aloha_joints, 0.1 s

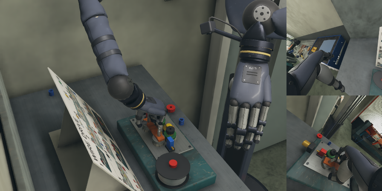R joints 44 73 -88 106 105 -60 -111, 267 -313 964, 0 0 -100, -63 78 0, 16, tips 17 26 106, 18 68 107, 6 45 63, -10 43 56, -22 42 51. L joints 94 7 -94 101 -124 89 -84, 503 -78 1239, 0 0 -100, -100 0 0, 96, tips 15 12 123, 21 -106 124, 4 -106 125, -13 -107 122, -28 -104 102. Torso joints 932. Camera 1074 -126 1739, -76 -20 -62, -26 97 0
[1.642, 0.128, -1.638, 1.770, -2.157, 1.555, -1.475, 1.00, 0.015, 0.012, 0.123, 0.021, -0.106, 0.124, 0.004, -0.106, 0.125, -0.013, -0.107, 0.122, -0.028, -0.104, 0.102, 0.766, 1.274, -1.544, 1.846, 1.838, -1.056, -1.944, 0.16, 0.017, 0.026, 0.106, 0.018, 0.068, 0.107, 0.006, 0.045, 0.063, -0.010, 0.043, 0.056, -0.022, 0.042, 0.051, 0.932]

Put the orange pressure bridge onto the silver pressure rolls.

[1.643, 0.128, -1.638, 1.771, -2.157, 1.556, -1.474, 1.00, 0.015, 0.012, 0.123, 0.021, -0.106, 0.124, 0.004, -0.106, 0.125, -0.013, -0.107, 0.122, -0.028, -0.104, 0.102, 0.771, 1.282, -1.542, 1.858, 1.836, -1.060, -1.937, 0.17, 0.017, 0.026, 0.106, 0.018, 0.068, 0.107, 0.006, 0.045, 0.063, -0.010, 0.042, 0.056, -0.021, 0.041, 0.051, 0.932]
